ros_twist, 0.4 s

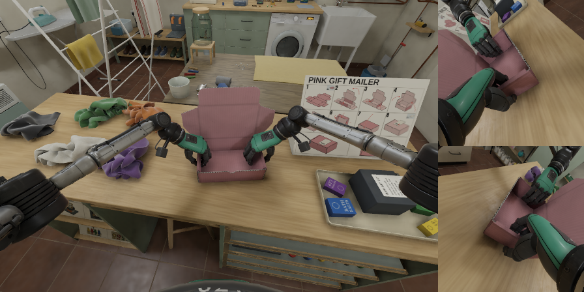R 518 -147 26, 0 1 -100, -6 100 1, 33, tips 15 25 124, 21 74 125, 4 73 125, -13 70 122, -28 71 109. L 511 77 23, 0 -1 -100, -7 100 -1, 3, tips 16 -41 122, 22 -59 124, 5 -59 124, -12 -60 120, -28 -60 110. Base. Head 0 46. Camera 91 0 572, 68 0 -73, 0 -100 0

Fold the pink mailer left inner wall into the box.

right_twist: {linear: {x: 0.005, y: -0.003, z: -0.003}, angular: {x: 0.00, y: 0.00, z: 0.00}}
right_gripper: {position: 0.028}
right_thumb: {thumb_x: 0.001, thumb_y: 0.011, thumb_z: 0.000}
right_index: {index_x: 0.000, index_y: 0.000, index_z: 0.000}
right_middle: {middle_x: 0.000, middle_y: 0.000, middle_z: 0.000}
right_ring: {ring_x: 0.000, ring_y: 0.010, ring_z: -0.002}
right_little: {little_x: 0.000, little_y: -0.018, little_z: 0.000}
left_twist: {linear: {x: 0.000, y: 0.000, z: 0.000}, angular: {x: 0.00, y: 0.00, z: 0.00}}
left_gripper: {position: 0.000}
left_thumb: {thumb_x: 0.000, thumb_y: 0.003, thumb_z: 0.003}
left_index: {index_x: 0.000, index_y: 0.000, index_z: 0.000}
left_middle: {middle_x: 0.000, middle_y: 0.000, middle_z: 0.000}
left_ring: {ring_x: 0.000, ring_y: 0.000, ring_z: 0.000}
left_little: {little_x: 0.003, little_y: 0.001, little_z: -0.002}
cmd_vel: {linear: {x: 0.000, y: 0.000}, angular: {z: 0.000}}
head: {pan: 0.00, tilt: 0.00}
